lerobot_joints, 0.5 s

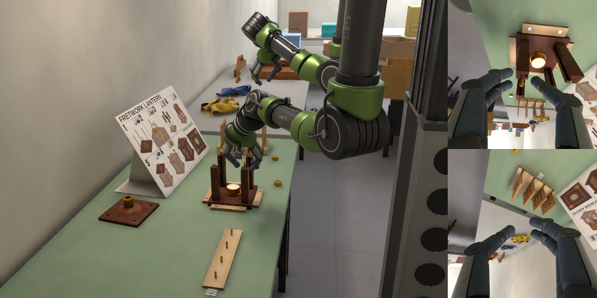R joints 35 -5 119 -50 -100 -76, 349 -545 1086, 23 -40 -89, 82 57 -5, 24, tips 0 -21 145, 12 20 146, -12 21 146. L joints -54 -5 94 -25 -50 -107, 350 -152 924, -2 -41 -91, 100 -1 -1, 29, tips 0 23 145, 12 -24 146, -12 -23 146. Torso joints 810. Base. Camera 135 976 1441, 22 -90 -38, -97 -23 -3
{"right_j1.pos": 35.3, "right_j2.pos": -4.6, "right_j3.pos": 119.0, "right_j4.pos": -49.8, "right_j5.pos": -100.2, "right_j6.pos": -76.5, "right_grip.pos": 19, "right_thumb_x.pos": 0.0, "right_thumb_y.pos": -20.7, "right_thumb_z.pos": 144.9, "right_index_x.pos": 11.5, "right_index_y.pos": 19.9, "right_index_z.pos": 146.2, "right_middle_x.pos": -11.5, "right_middle_y.pos": 20.8, "right_middle_z.pos": 146.2, "left_j1.pos": -54.3, "left_j2.pos": -5.3, "left_j3.pos": 93.8, "left_j4.pos": -25.4, "left_j5.pos": -49.9, "left_j6.pos": -107.3, "left_grip.pos": 23, "left_thumb_x.pos": 0.0, "left_thumb_y.pos": 22.8, "left_thumb_z.pos": 145.4, "left_index_x.pos": 11.5, "left_index_y.pos": -23.5, "left_index_z.pos": 146.4, "left_middle_x.pos": -11.5, "left_middle_y.pos": -23.4, "left_middle_z.pos": 146.3, "t1.pos": 810.0, "forward.pos": 0.0, "left.pos": 0.0, "turn_left.pos": 0.0}

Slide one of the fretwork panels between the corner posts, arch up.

{"right_j1.pos": 39.4, "right_j2.pos": 8.5, "right_j3.pos": 83.9, "right_j4.pos": -44.5, "right_j5.pos": -107.0, "right_j6.pos": -41.1, "right_grip.pos": 15, "right_thumb_x.pos": 0.0, "right_thumb_y.pos": -17.1, "right_thumb_z.pos": 145.1, "right_index_x.pos": 11.5, "right_index_y.pos": 17.2, "right_index_z.pos": 146.5, "right_middle_x.pos": -11.5, "right_middle_y.pos": 18.6, "right_middle_z.pos": 146.9, "left_j1.pos": -54.7, "left_j2.pos": -11.2, "left_j3.pos": 117.8, "left_j4.pos": -31.2, "left_j5.pos": -68.7, "left_j6.pos": -105.1, "left_grip.pos": 32, "left_thumb_x.pos": 0.0, "left_thumb_y.pos": 28.7, "left_thumb_z.pos": 145.3, "left_index_x.pos": 11.5, "left_index_y.pos": -28.2, "left_index_z.pos": 146.3, "left_middle_x.pos": -11.5, "left_middle_y.pos": -28.0, "left_middle_z.pos": 146.2, "t1.pos": 810.1, "forward.pos": 0.1, "left.pos": -0.1, "turn_left.pos": 0.0}
